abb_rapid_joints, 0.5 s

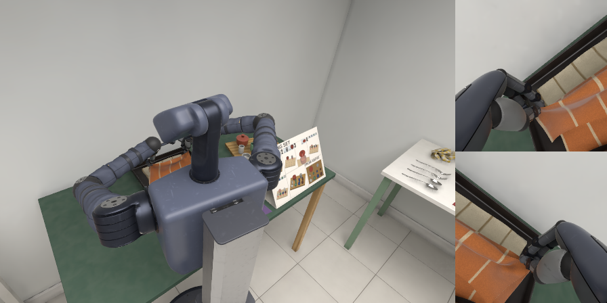R joints 89 40 -109 87 -124 42 -123, 659 -185 916, 5 1 -100, 98 18 5, 0, tips 16 49 121, 25 49 124, 5 52 125, -10 43 56, -22 42 51. L joints 65 15 -75 84 29 -82 72, 628 21 916, 3 1 -100, -99 -12 -3, 0, tips 20 -47 122, 29 -53 126, 5 -44 120, -10 -43 56, -22 -41 51. Torso joints 721. Base. Camera -404 223 1760, 68 -43 -59, -49 -87 7
T_ROB_R: MoveAbsJ [88.7,39.7,-108.6,86.7,-124.4,42.2,-123.4], vmax, fine, tool0;
T_ROB_R: g_MoveTo 0.0;
T_ROB_R: Set_thumb [16.4,48.8,120.6];
T_ROB_R: Set_index [24.7,48.8,124.4];
T_ROB_R: Set_middle [5.3,52.3,125.3];
T_ROB_R: Set_ring [-9.9,43.2,56.2];
T_ROB_R: Set_little [-22.2,41.6,51.3];
T_ROB_L: MoveAbsJ [65.3,15.5,-75.1,84.0,28.5,-82.1,72.2], vmax, fine, tool0;
T_ROB_L: g_MoveTo 0.0;
T_ROB_L: Set_thumb [19.7,-47.0,122.1];
T_ROB_L: Set_index [29.4,-53.3,125.6];
T_ROB_L: Set_middle [5.0,-44.0,120.5];
T_ROB_L: Set_ring [-9.9,-42.8,56.3];
T_ROB_L: Set_little [-22.2,-41.4,50.9];
Set_torso [720.8];
Set_base [0.0,0.0,0.0];

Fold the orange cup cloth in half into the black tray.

T_ROB_R: MoveAbsJ [91.2,43.1,-108.5,90.3,-121.0,42.2,-128.3], vmax, fine, tool0;
T_ROB_R: Set_thumb [20.0,73.9,105.0];
T_ROB_R: Set_index [18.5,33.5,116.2];
T_ROB_R: Set_middle [4.6,33.3,113.3];
T_ROB_R: Set_ring [-10.0,43.1,56.4];
T_ROB_R: Set_little [-21.6,41.7,52.0];
T_ROB_L: MoveAbsJ [65.3,14.5,-74.4,89.7,27.7,-89.9,76.9], vmax, fine, tool0;
T_ROB_L: Set_thumb [20.4,-76.3,104.2];
T_ROB_L: Set_index [19.4,-36.5,116.9];
T_ROB_L: Set_middle [4.9,-36.2,115.5];
T_ROB_L: Set_ring [-10.0,-42.6,57.0];
T_ROB_L: Set_little [-21.7,-41.5,51.6];
